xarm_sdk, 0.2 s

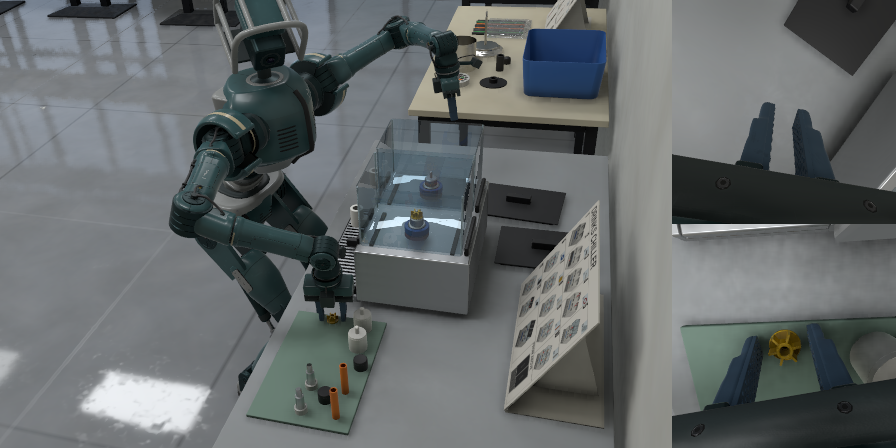R 429 -363 22, -7 15 -99, 91 42 0, 41. L 432 328 243, 13 4 -99, 49 -87 3, 18. Base. Camera 1195 -1468 1158, -46 70 -55, 85 51 -7
right.set_servo_cartesian([428.7, -363.3, 21.9, -179.8, -9.5, 114.6])
right.set_gripper_position(315)
left.set_servo_cartesian([431.7, 328.3, 243.4, 178.0, -7.8, 29.9])
left.set_gripper_position(138)
base.move(0.0, 0.0, 0.0)

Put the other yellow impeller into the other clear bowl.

right.set_servo_cartesian([428.7, -363.3, 21.9, -179.9, -9.5, 114.4])
right.set_gripper_position(15)
base.move(-0.1, 0.2, 0.0)
